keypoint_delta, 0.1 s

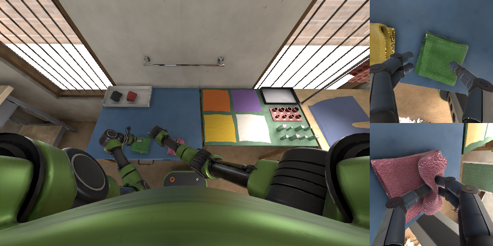R -67 903 274, 70 71 -6, 71 -70 -6, 6, tips 0 -9 142, 12 14 146, -12 14 146. L -362 852 288, -10 96 25, 99 9 6, 65, tips 0 42 145, 12 -40 146, -12 -40 146. Base. Head 0 63. Camera 1705, 0 89 45, 100 0 0

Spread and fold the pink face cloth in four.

R497507500504495499496503500t500506498i500491497m500491497 L500500500505500500496500500t500500500i500500500m500500500 B500500500 E501500
